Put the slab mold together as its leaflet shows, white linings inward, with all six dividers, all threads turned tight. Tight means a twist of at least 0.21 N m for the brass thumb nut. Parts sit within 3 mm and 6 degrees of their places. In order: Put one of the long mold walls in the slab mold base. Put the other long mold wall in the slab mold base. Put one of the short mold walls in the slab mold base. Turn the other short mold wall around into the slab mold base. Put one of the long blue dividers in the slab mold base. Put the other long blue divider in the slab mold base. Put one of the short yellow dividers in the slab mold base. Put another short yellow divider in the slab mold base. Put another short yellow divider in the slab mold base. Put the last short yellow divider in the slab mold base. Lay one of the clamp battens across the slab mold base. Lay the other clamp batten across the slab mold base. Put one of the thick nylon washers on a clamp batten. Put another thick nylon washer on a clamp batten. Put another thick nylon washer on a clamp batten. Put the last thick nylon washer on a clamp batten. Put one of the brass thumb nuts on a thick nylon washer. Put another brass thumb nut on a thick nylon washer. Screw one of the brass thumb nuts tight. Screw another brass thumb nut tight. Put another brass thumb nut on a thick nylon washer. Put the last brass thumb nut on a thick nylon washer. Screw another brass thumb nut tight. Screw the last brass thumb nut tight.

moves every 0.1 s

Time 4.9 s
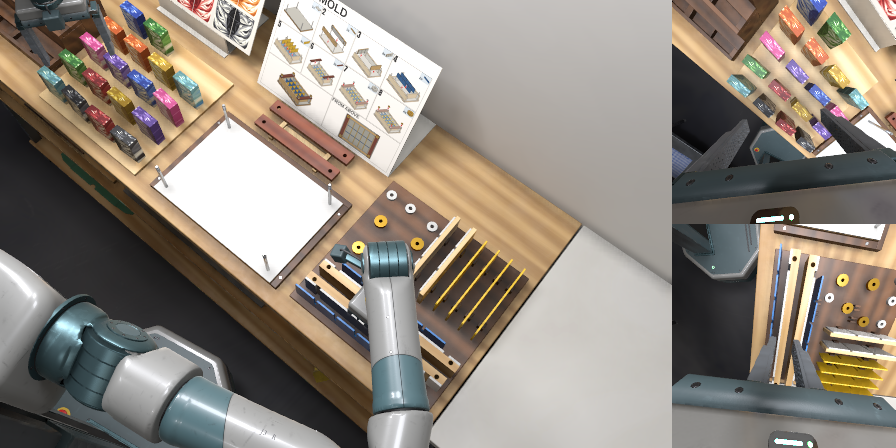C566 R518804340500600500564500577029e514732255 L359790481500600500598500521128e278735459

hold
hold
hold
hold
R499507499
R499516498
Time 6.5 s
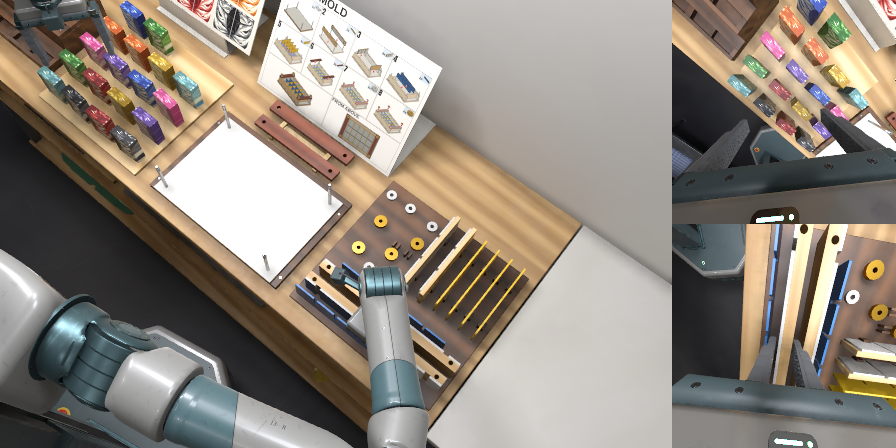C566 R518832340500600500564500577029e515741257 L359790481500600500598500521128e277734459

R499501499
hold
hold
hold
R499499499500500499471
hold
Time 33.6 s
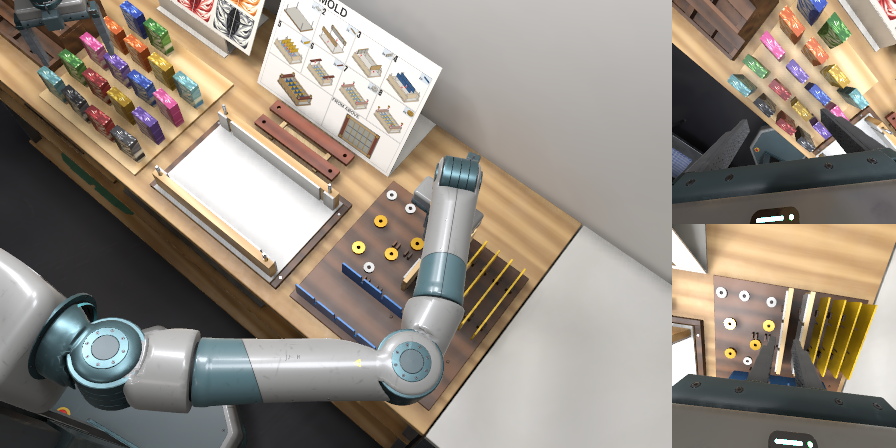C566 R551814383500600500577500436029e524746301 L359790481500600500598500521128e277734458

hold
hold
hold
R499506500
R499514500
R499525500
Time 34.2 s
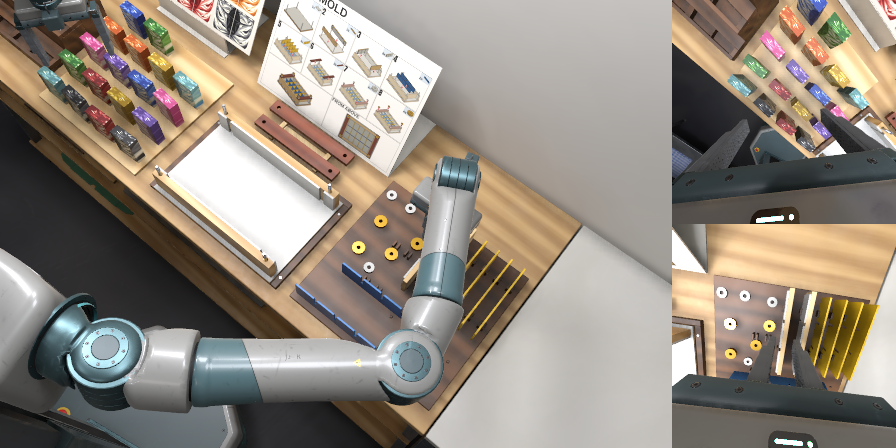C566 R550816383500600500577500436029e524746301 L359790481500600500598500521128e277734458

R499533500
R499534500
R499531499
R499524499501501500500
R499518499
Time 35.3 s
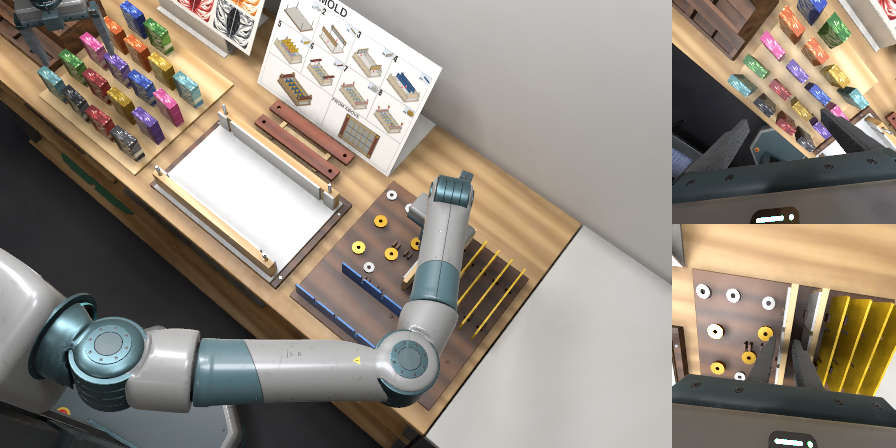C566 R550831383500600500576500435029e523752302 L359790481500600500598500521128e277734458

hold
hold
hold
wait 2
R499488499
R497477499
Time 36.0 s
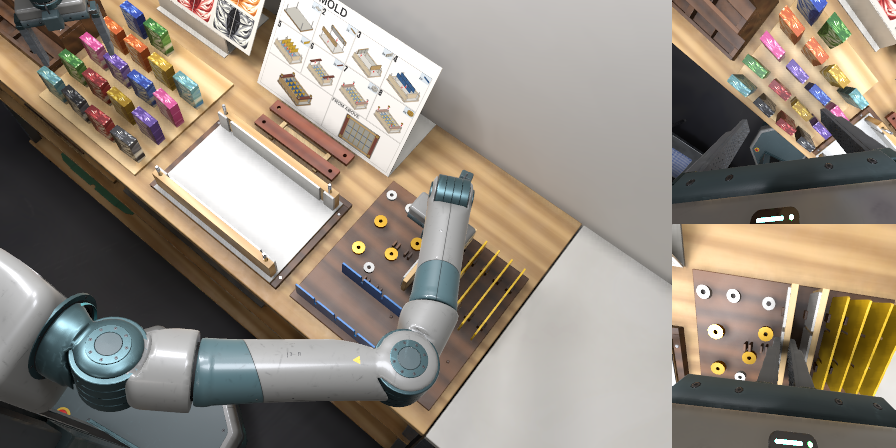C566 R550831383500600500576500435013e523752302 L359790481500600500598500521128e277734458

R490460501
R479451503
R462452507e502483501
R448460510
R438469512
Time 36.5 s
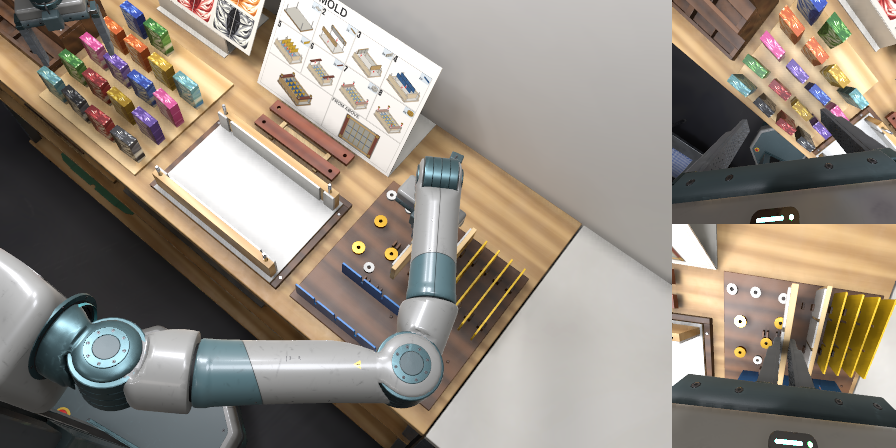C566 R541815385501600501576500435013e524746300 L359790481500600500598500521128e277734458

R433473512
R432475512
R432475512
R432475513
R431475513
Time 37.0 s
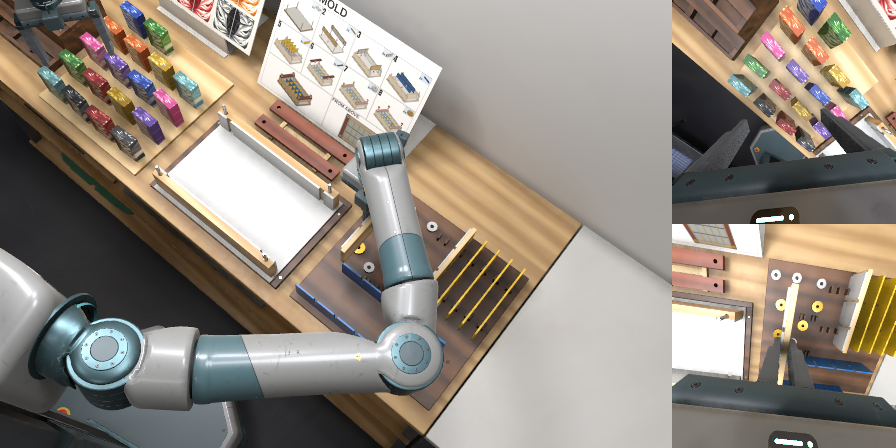C566 R515805390501600501576500435013e524744305 L359790481500600500598500521128e277734458

R431475513e498493532
R431476513
R432478513
R434484512
R442498510500499500500
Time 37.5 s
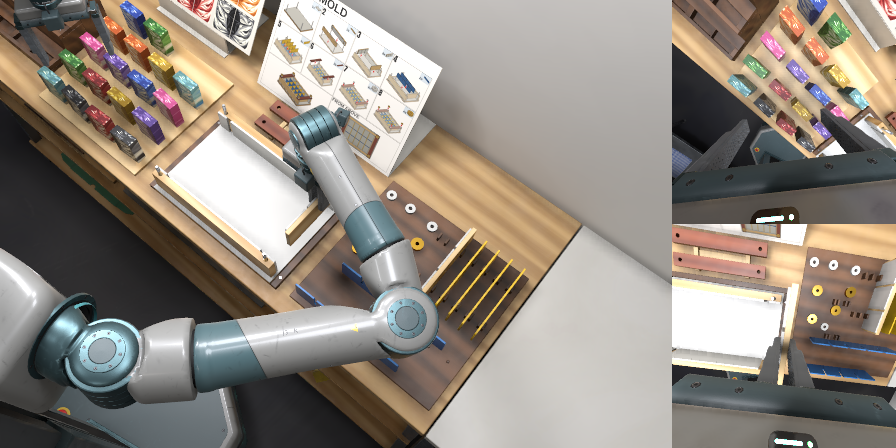C566 R488796396501600500576500435013e523742319 L359790481500600500598500521128e277734458

R453514508
R469527505
R482533502500500501500
R492532500
R497527499
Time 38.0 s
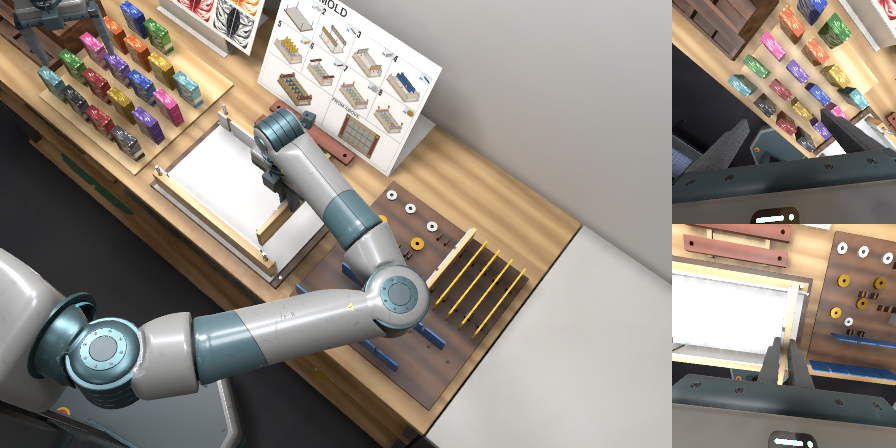C566 R475805398501600500577500436013e520747327 L359790481500600500598500521128e277734458

R499518499
hold
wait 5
R500499499
hold
hold
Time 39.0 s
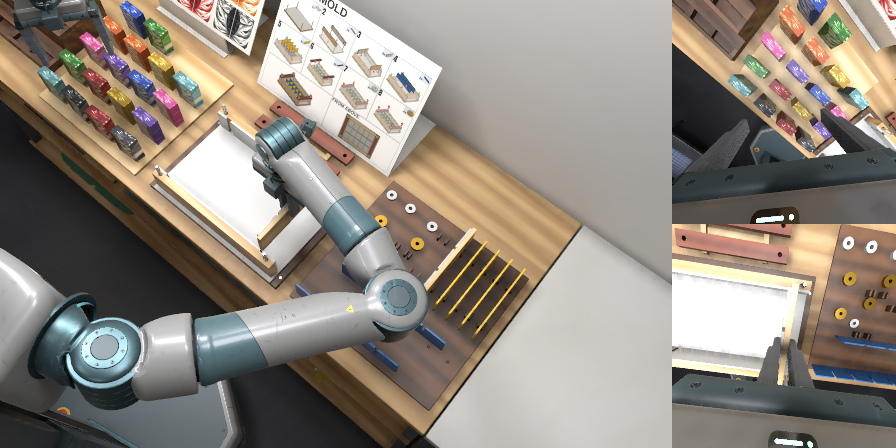C566 R475810398500600500577500436013e520750326 L359790481500600500598500521128e277734458

R500500499
R500502498
R500505498
R500506498
R499507498
R500506498
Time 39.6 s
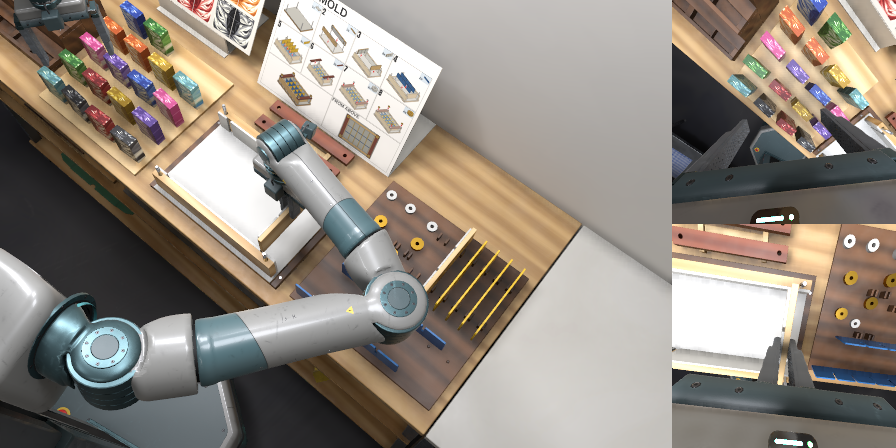C566 R475812398500600500577500436013e520751326 L359790481500600500598500521128e277734458

R499506499
R500506499
R499506499
R499504499
hold
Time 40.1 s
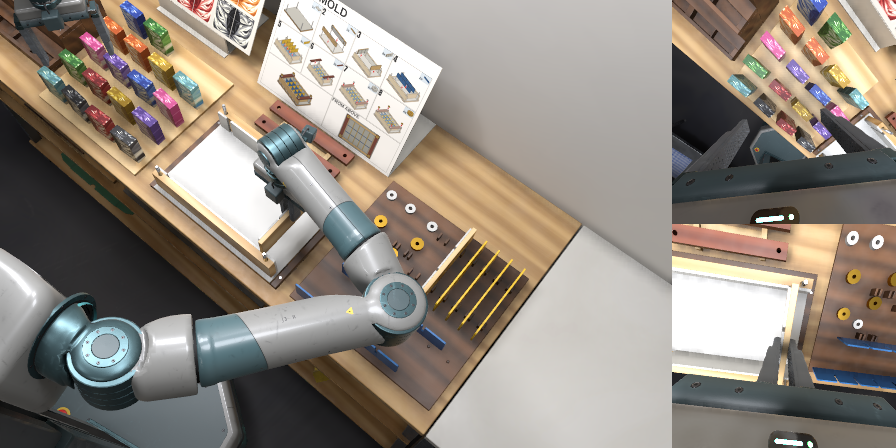C566 R475815398500600500577500436013e520752325 L359790481500600500598500521128e277734458

hold
hold
R500507499e499501502
R500515499
R500524499
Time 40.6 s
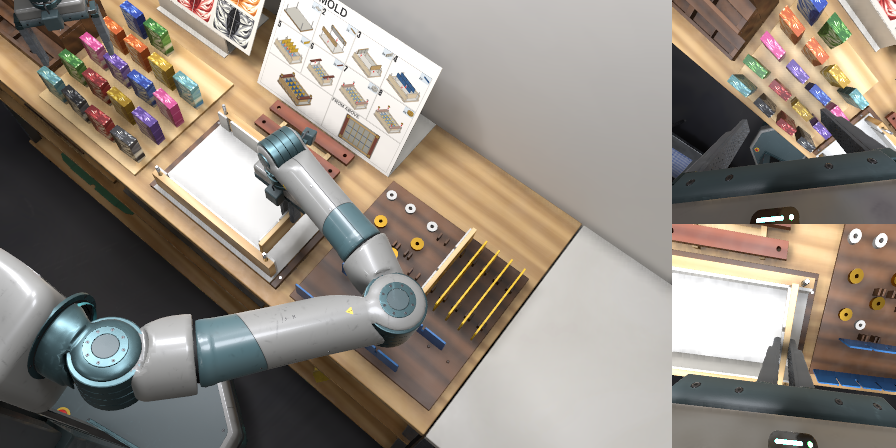C566 R475817398500600500577500436013e520753325 L359790481500600500598500521128e277734458

R500528499
R500526499
R500520499
R499515499
R500511499
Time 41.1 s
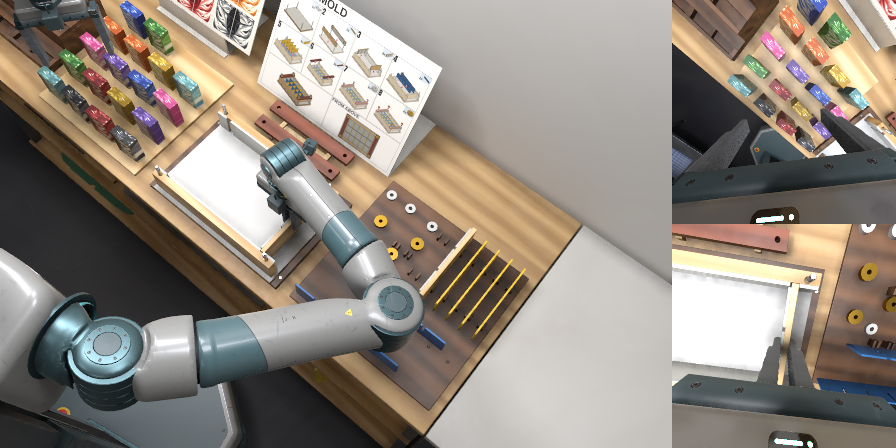C566 R475827398500600500577500436013e519757325 L359790481500600500598500521128e277734458

hold
hold
hold
R500501499500500500515
hold
hold
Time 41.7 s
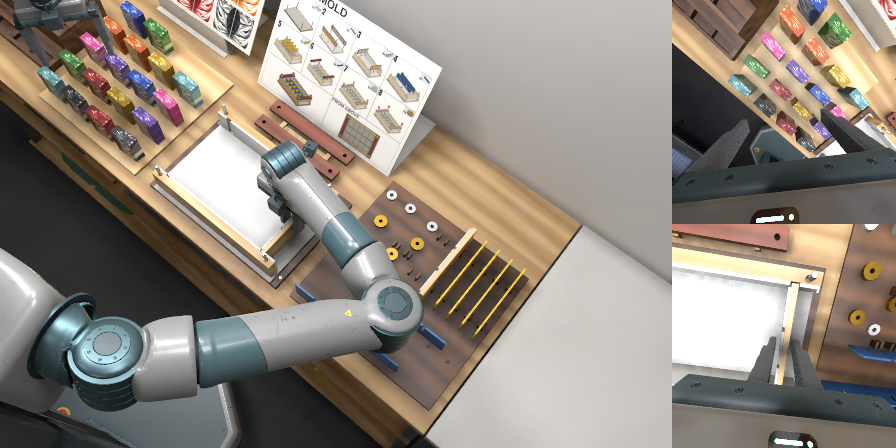C566 R475829398500600500577500436028e519758325 L359790481500600500598500521128e277734458

R499499499
hold
hold
hold
hold
R500489499
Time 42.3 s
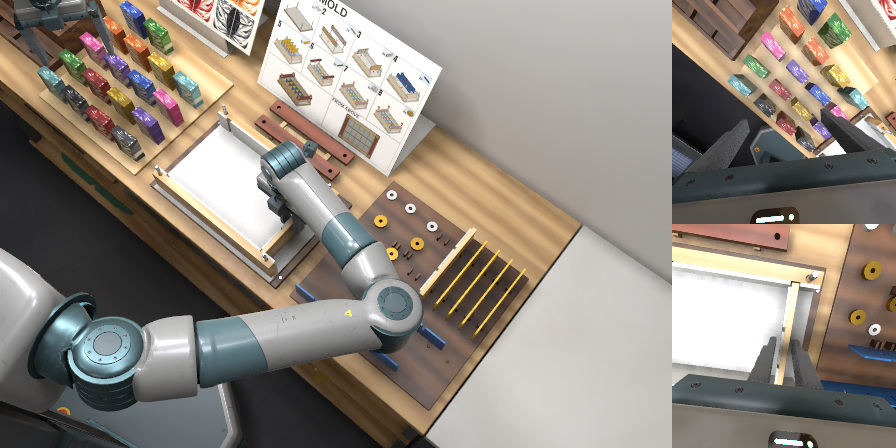C566 R475829398500600500577500436028e519758325 L359790481500600500598500521128e277734458

R502479499
R511466496
R523460493
R541466489
R554478484e509481465
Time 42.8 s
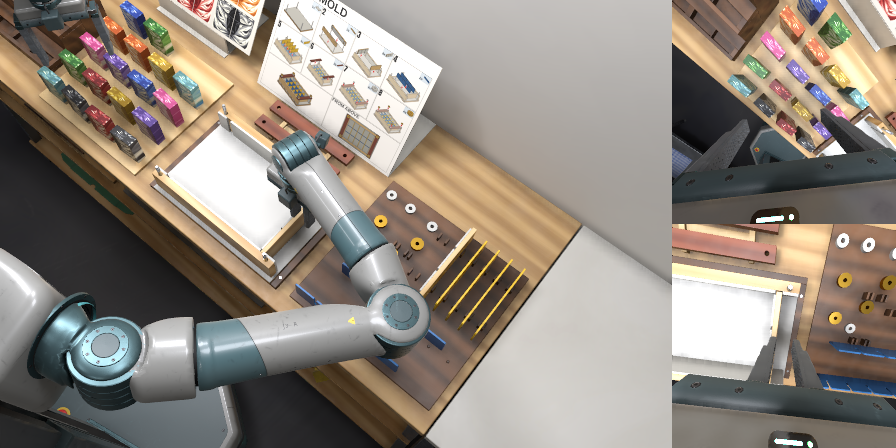C566 R483816396500600500577500436028e521752321 L359790481500600500598500521128e277734458

R563489482
R567493481
R568494481
R568494481
R567494481
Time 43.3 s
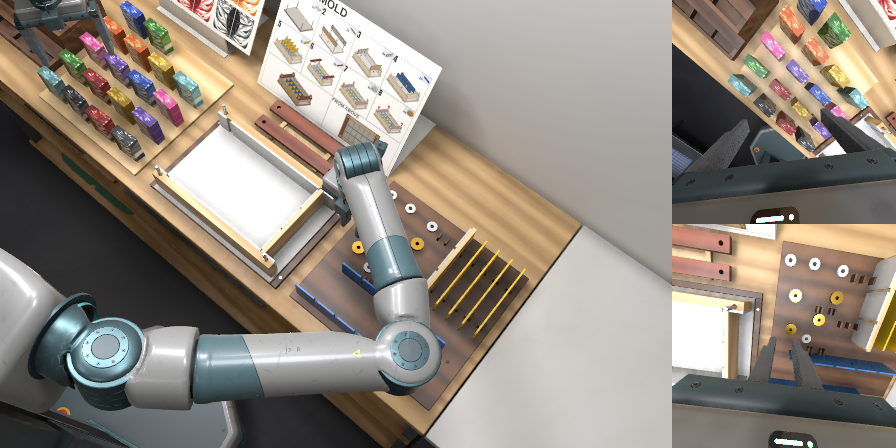C566 R510814389499600500577501436028e524748305 L359790481500600500598500521128e277734458

R567495481
R567495480
R567495481
R567494481
R567494481
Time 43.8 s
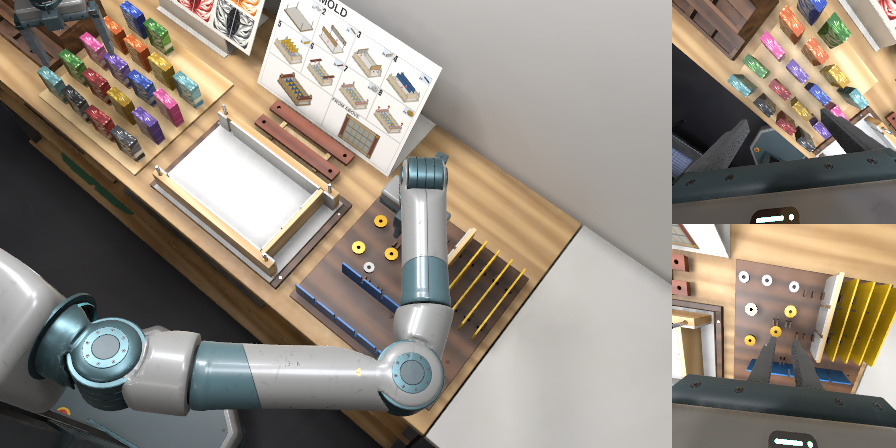C566 R535812382499600500577501436028e524746297 L359790481500600500598500521128e277734458

R565494482e500495499
R560496483e500495503
R545502487
R530508491
hold
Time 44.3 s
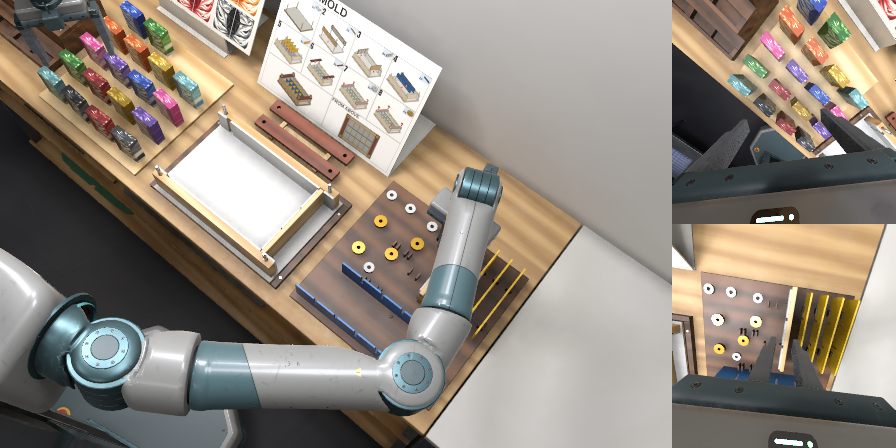C566 R558813376499600500577501436028e524744297 L359790481500600500598500521128e277734458

R506505498
hold
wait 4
R498498500
hold
R497498500
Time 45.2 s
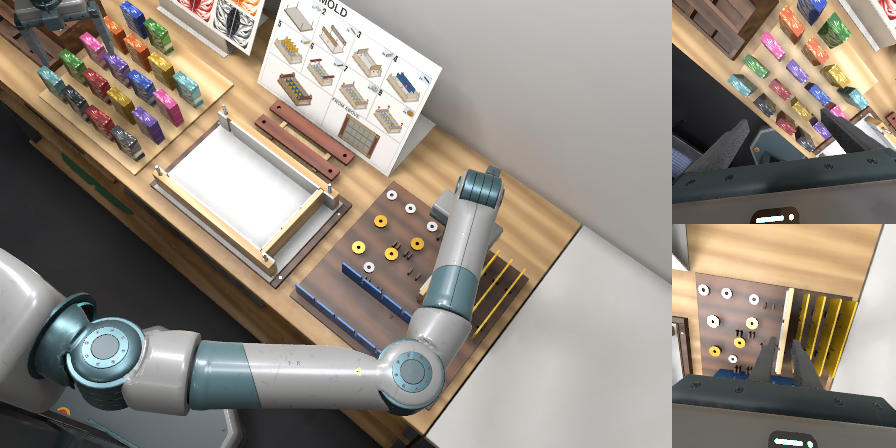C566 R559814376500600500577500436028e524745297 L359790481500600500598500521128e277734458

R498498500
hold
hold
R499505500
R499513500
R499525500
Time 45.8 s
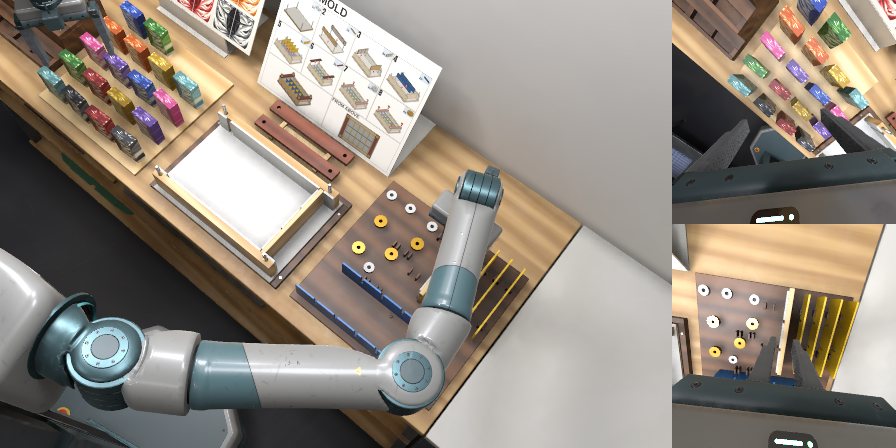C566 R559815376500600500577500436028e524745297 L359790481500600500598500521128e277734458

R499533500
R499535500
R499531500
R498525499
R498518500
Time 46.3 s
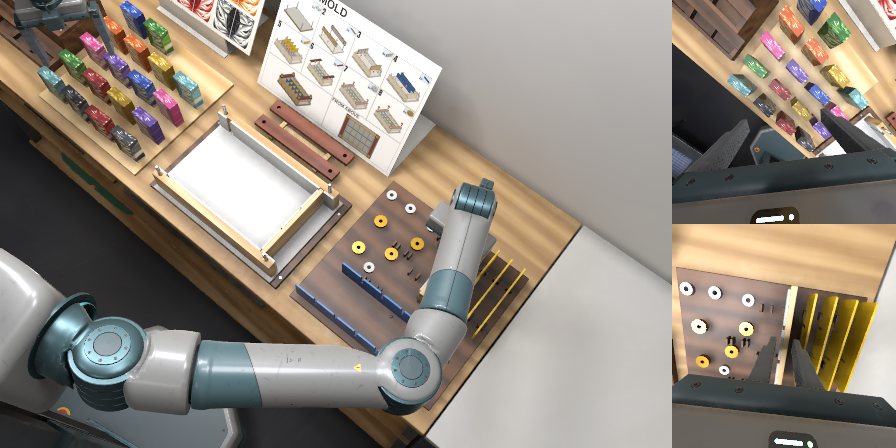C566 R559828376500600500577500436028e523750299 L359790481500600500598500521128e277734458

R498511499
hold
hold
hold
hold
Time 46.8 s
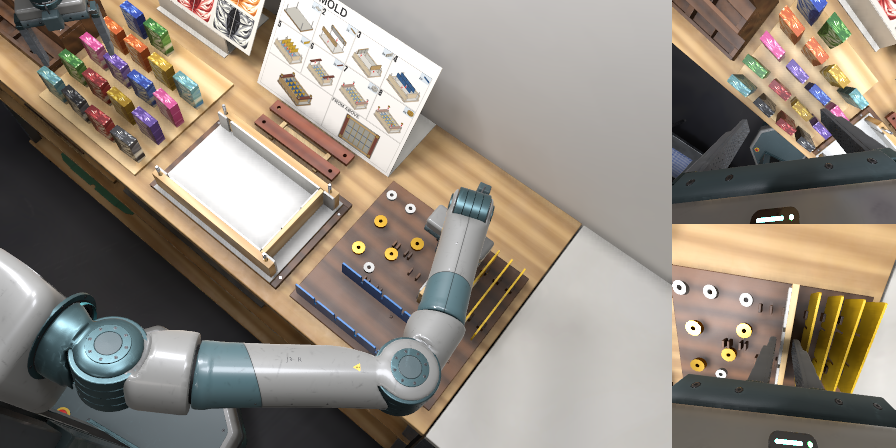C566 R558831376500600500577500436028e523751299 L359790481500600500598500521128e277734458

R499499499500500500472
hold
hold
hold
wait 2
R499488500
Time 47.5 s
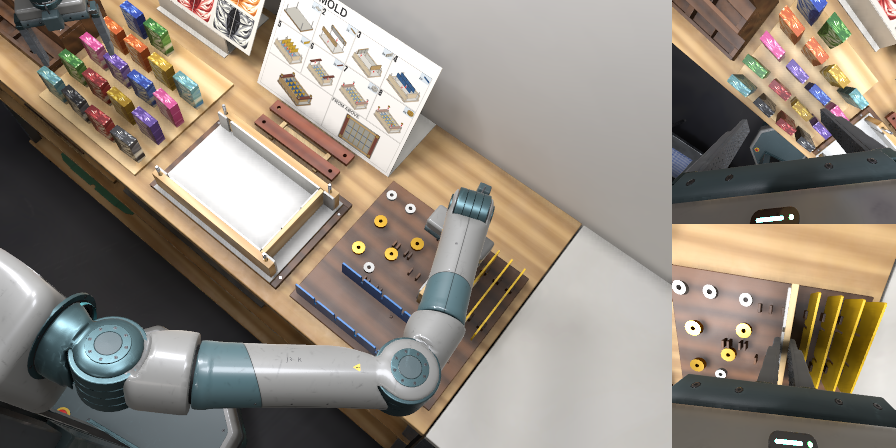C566 R559831376500600500577500436013e523751299 L359790481500600500598500521128e277734458

R498476500500499500500
R497457501500498500500
R493443503500496500500
R481439508500489500500
R467443515500480500500
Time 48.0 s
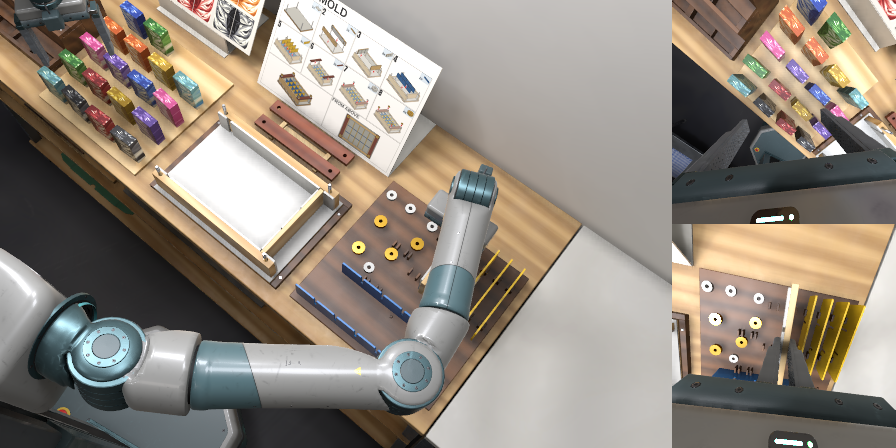C566 R556814378500600501581500441013e524746298 L359790481500600500598500521128e277734458

R453457521500470500500
R443470527500464500500e501491517
R437481529500460500500e500495520
R435485531500458500500e500495527
R434487531500457501500
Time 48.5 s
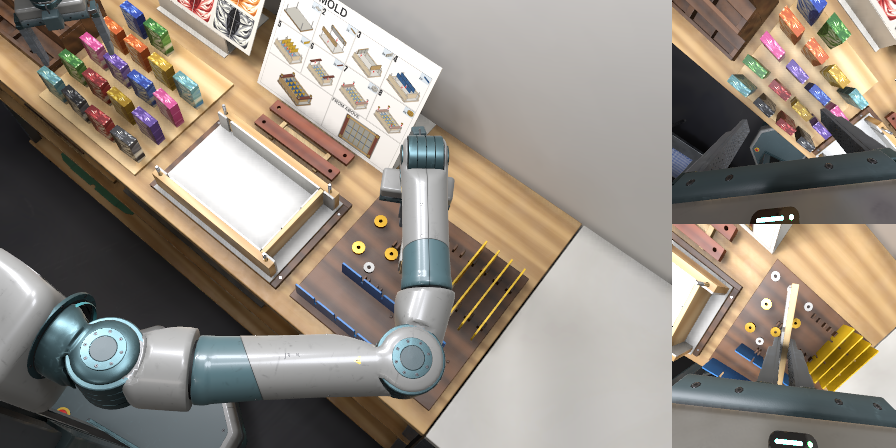C566 R533803389501600501599499489013e524742302 L359790481500600500598500521128e277734458

R434488531499457501500
R433488530499458501500
R433488531500458500500
R434488530500458500500
R434488530500457500500
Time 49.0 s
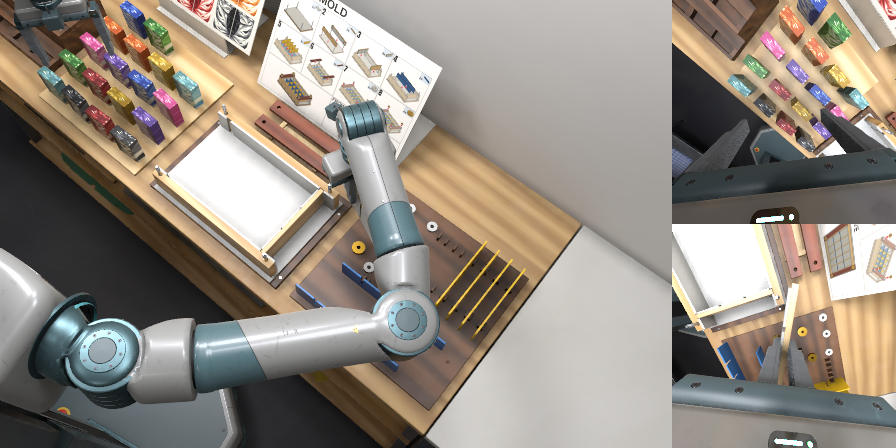C566 R507799401501600500588499547013e523742316 L359790481500600500598500521128e277734458

R434488531500457501500
R434488531500458501500e487497552
R434487531500458501500e485495552
R434487530500458500500e482495554
R434488530500458500500e479495555
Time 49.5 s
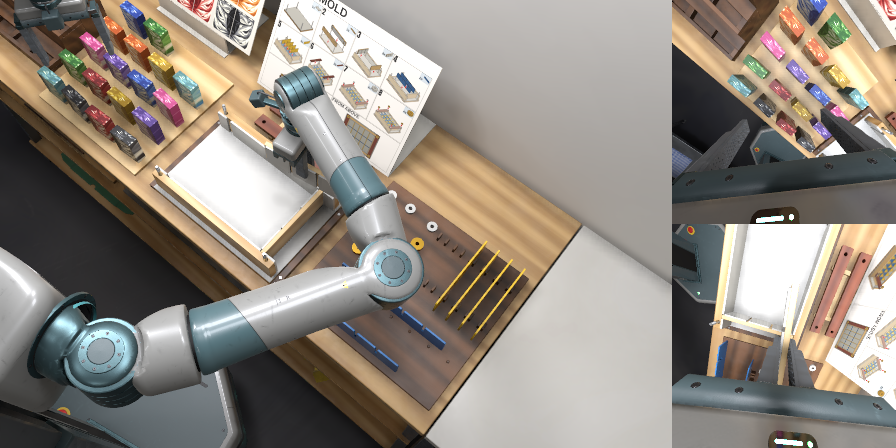C566 R483795413500600500552500585013e518741336 L359790481500600500598500521128e277734458

R435488530500458500500e475495557
R435488531500458500500e472494557
R435488530500457500500e470494555
R435489530500457500500e467491555
R435488530500457501500e464480552
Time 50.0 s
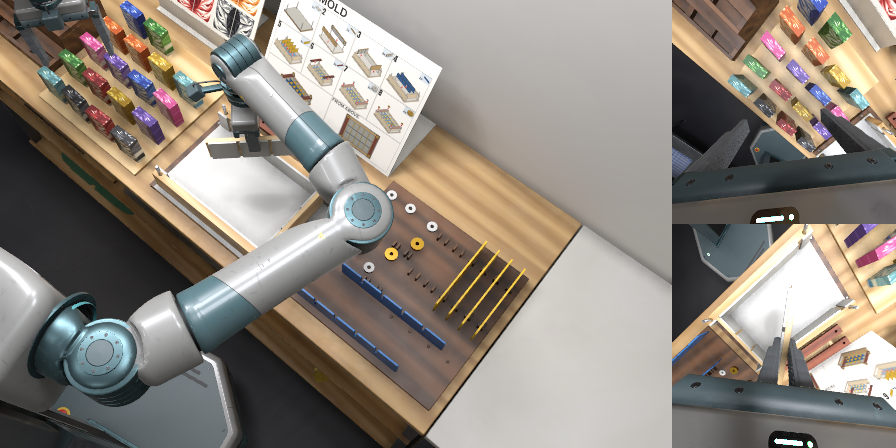C566 R455790427501600500489501599013e507738359 L359790481500600500598500521128e277734458

R434487530500458501500e460478552
R435488530500458500500
R436492529501459500500
R441500527501461500500
R451513522501468501500
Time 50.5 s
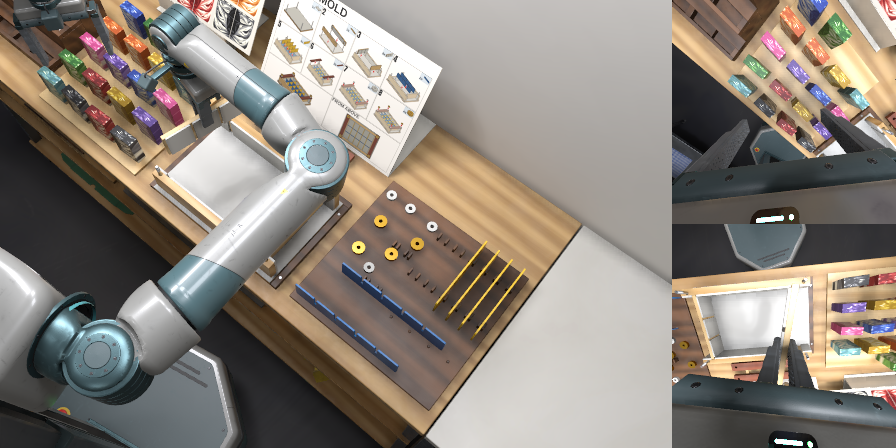C566 R431787438501600499441501580013e490732379 L358790481500600500598500521128e277734458

R463525517501475501500
R477533510501484501500
R487536505
R495536501
R498535499500499500500
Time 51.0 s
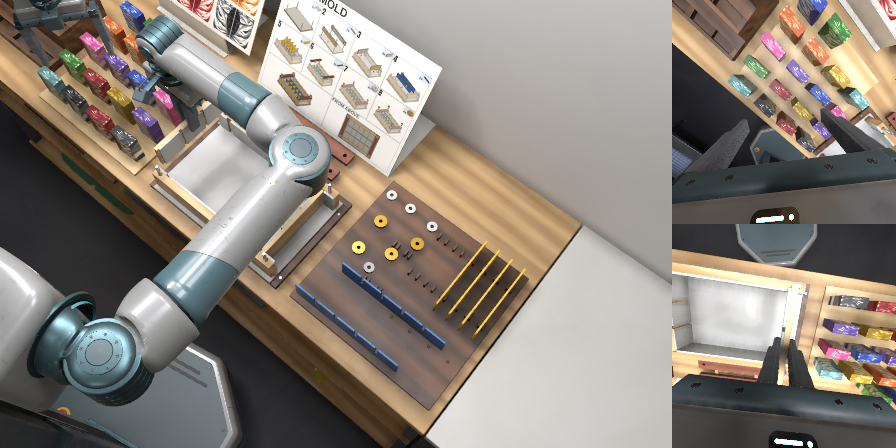C566 R421800443500600500424500565013e483739385 L359790481500600500598500521128e277734458

R500531498
R500526498
R500517498
hold
R501502499
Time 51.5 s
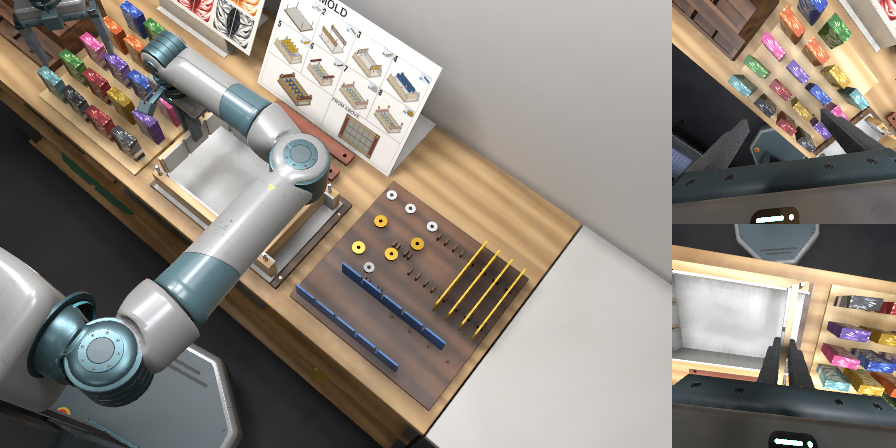C566 R421810443500600500423500564013e483745385 L358790481500600500598500521128e277734458

hold
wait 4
R501499497
R502499497
hold
hold
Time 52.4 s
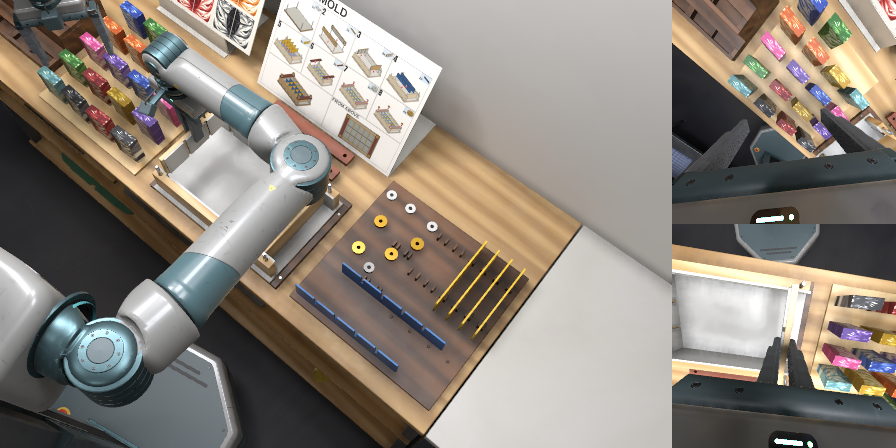C566 R421810443500600500423500564013e483745384 L358790481500600500598500521128e277734458

hold
hold
R500501498
R500503498
R500506498
R500506498
